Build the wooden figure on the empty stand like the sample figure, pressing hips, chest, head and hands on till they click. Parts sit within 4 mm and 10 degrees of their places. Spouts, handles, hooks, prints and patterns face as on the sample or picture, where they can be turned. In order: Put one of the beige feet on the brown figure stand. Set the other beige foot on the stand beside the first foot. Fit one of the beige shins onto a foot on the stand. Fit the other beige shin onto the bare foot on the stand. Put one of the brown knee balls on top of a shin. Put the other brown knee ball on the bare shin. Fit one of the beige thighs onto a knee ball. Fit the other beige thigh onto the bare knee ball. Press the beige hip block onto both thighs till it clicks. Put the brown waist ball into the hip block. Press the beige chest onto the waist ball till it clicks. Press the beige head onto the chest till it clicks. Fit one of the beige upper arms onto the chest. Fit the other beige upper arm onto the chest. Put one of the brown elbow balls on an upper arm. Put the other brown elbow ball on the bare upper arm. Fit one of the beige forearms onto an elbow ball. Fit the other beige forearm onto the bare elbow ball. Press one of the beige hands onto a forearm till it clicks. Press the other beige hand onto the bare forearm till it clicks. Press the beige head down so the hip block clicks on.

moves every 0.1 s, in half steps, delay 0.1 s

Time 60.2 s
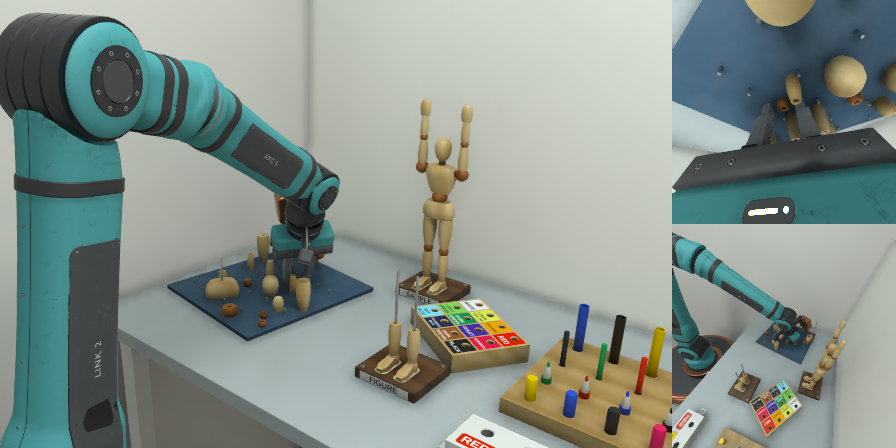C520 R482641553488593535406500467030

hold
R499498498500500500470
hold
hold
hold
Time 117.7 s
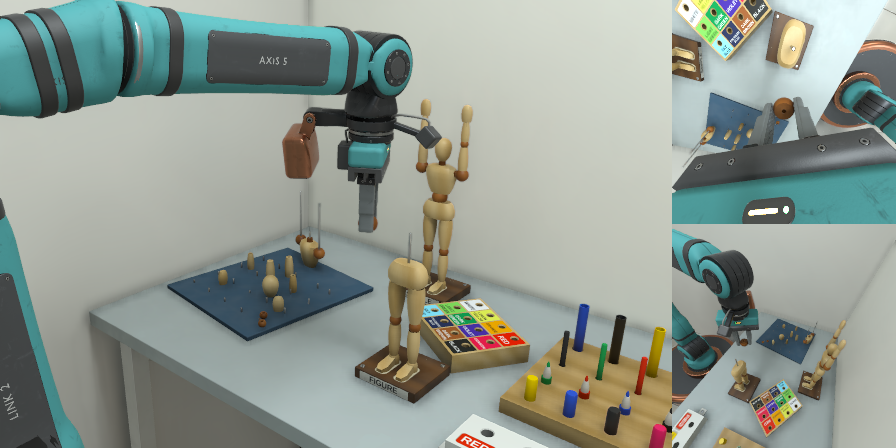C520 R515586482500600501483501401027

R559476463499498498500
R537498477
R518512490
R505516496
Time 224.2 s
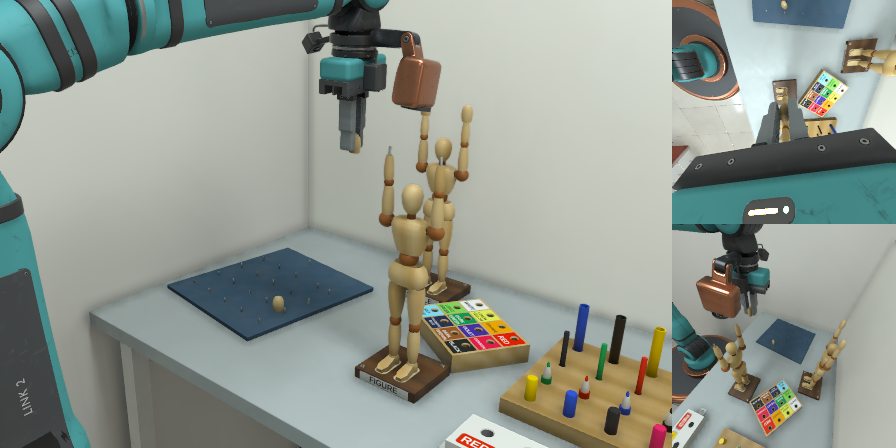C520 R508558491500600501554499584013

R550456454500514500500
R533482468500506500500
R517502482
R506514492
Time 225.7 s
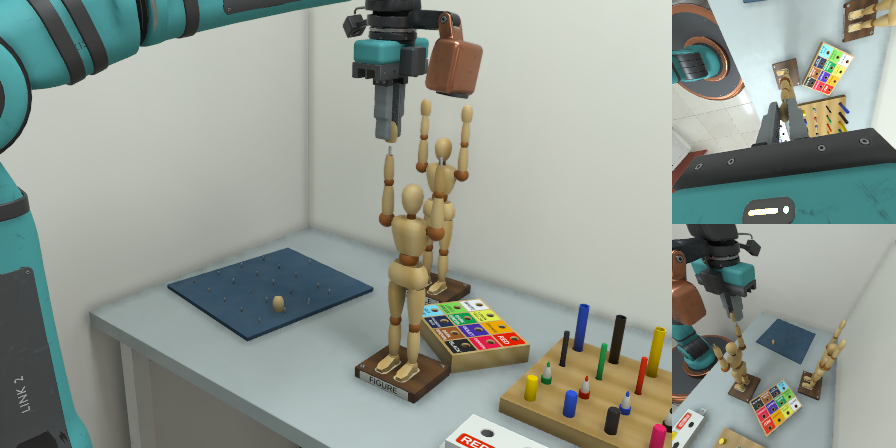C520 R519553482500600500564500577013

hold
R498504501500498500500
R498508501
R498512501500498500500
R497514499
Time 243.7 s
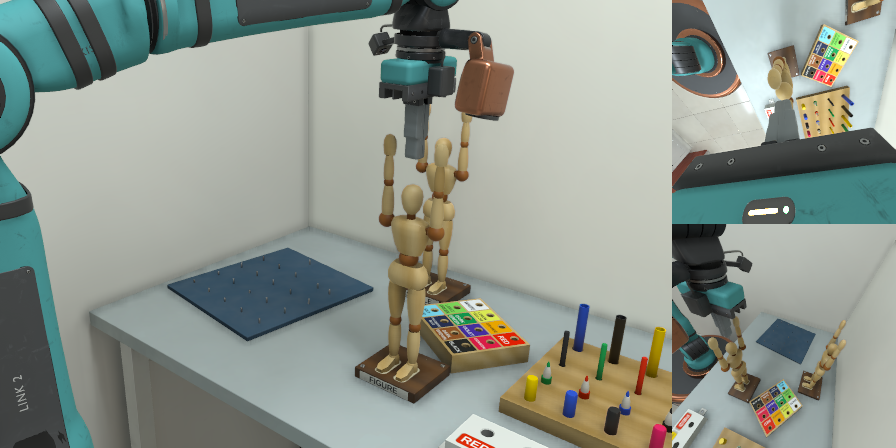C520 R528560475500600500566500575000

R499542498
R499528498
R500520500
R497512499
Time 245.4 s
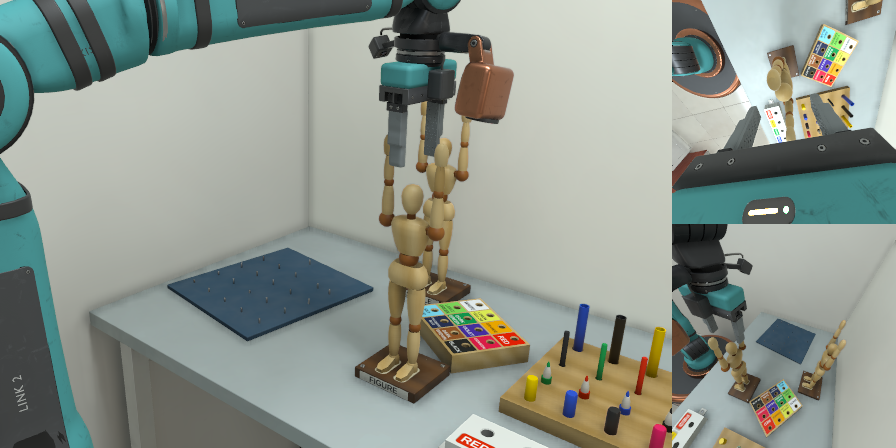C520 R528557475500600500566500575070

R492426494
R475444483
R459460472
R442474460
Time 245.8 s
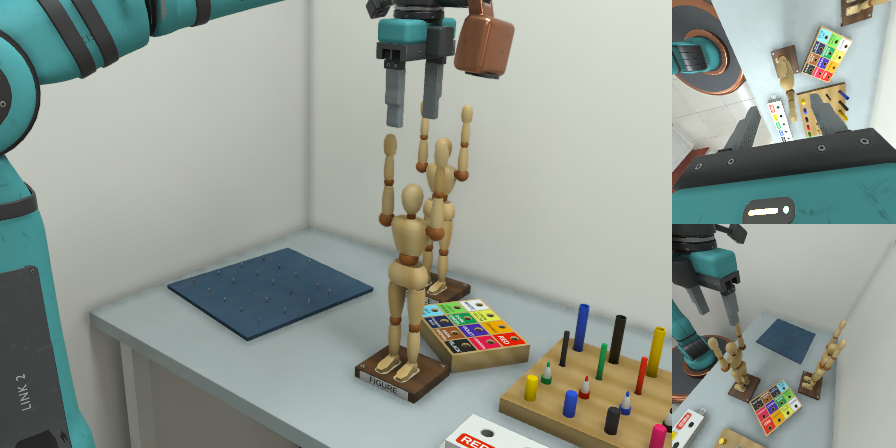C520 R524544472500600500566500575070

R437482456
R447488461
R461492473
R481496487
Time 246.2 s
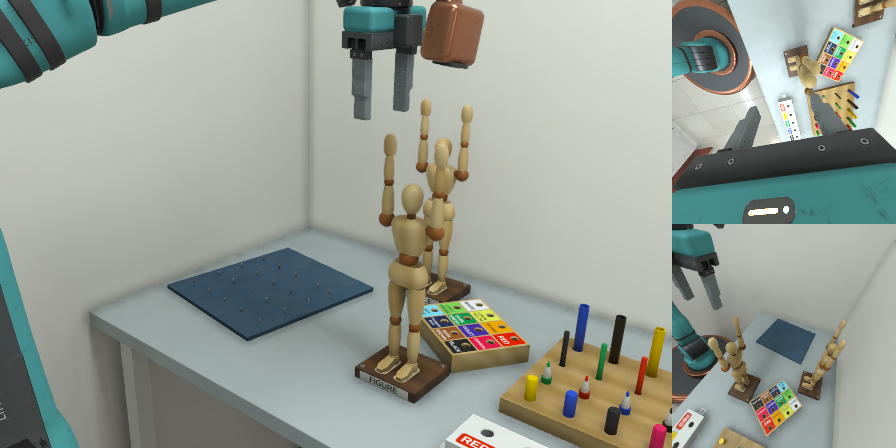C520 R515542466500600500566500575070

R492498494
hold
hold
hold
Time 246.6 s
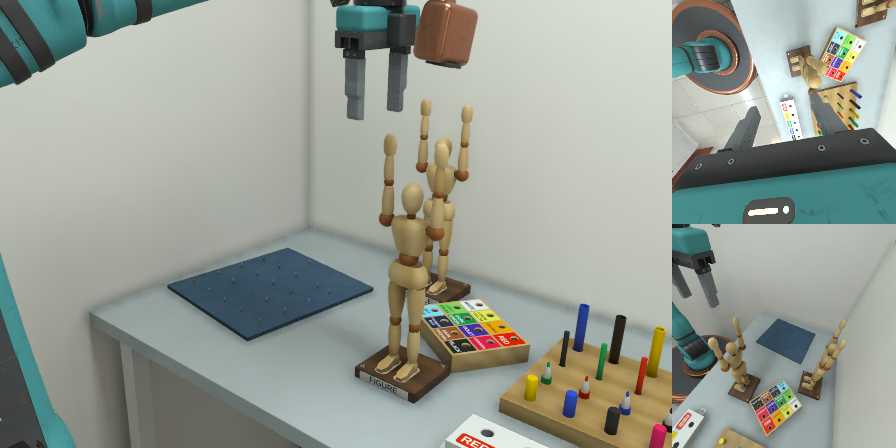C520 R513542465500600500566500575070

hold
hold
hold
hold
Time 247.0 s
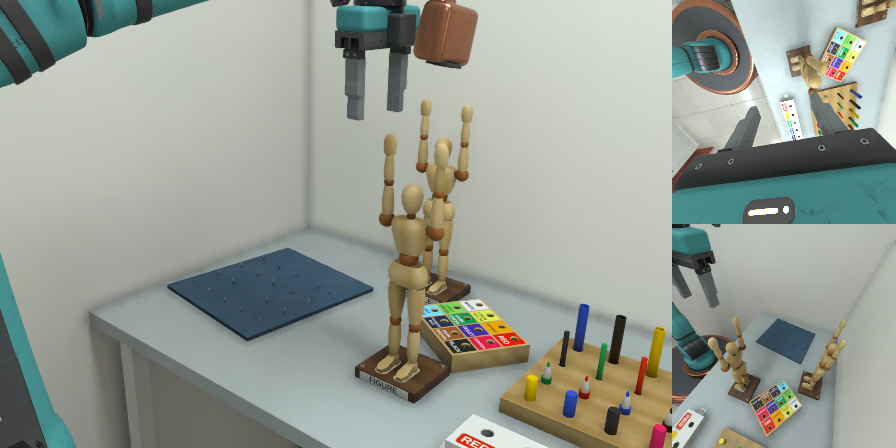C520 R513542465500600500566500575070

hold
hold
hold
hold
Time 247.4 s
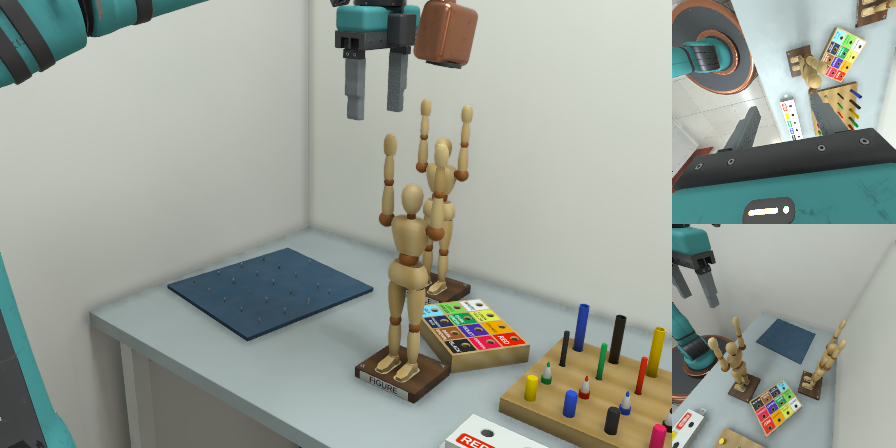C520 R513542465500600500566500575070

done
